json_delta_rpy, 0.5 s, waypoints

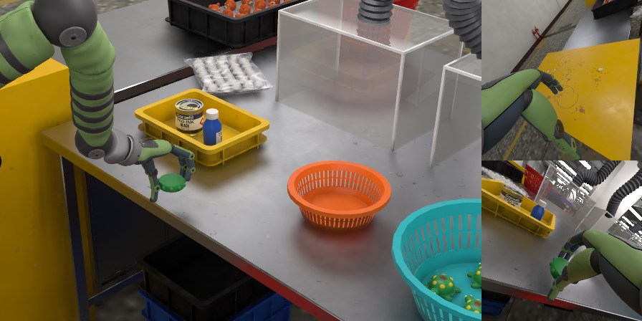R 401 -698 794, 19 -26 -95, 56 -76 32, 72, tips 15 -2 145, 23 85 144, 6 86 144. L 632 -20 1037, 0 0 -100, -100 0 0, 118, tips 15 27 141, 23 -110 144, 6 -110 144. Camera -1136 -873 1738, 87 1 -50, 1 -100 1

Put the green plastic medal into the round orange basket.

{"right": {"position": {"x": 8.7, "y": -11.2, "z": 15.8}, "rotation": {"roll": -0.2, "pitch": -0.3, "yaw": 0.0}, "grip": 0.48, "thumb": {"thumb_x": 0.2, "thumb_y": 9.8, "thumb_z": 2.1}, "index": {"index_x": -0.5, "index_y": -8.5, "index_z": -0.9}, "middle": {"middle_x": -0.1, "middle_y": -5.3, "middle_z": -0.9}}, "left": {"position": {"x": 0.1, "y": -0.3, "z": 0.0}, "rotation": {"roll": -0.1, "pitch": -0.1, "yaw": 0.0}}}
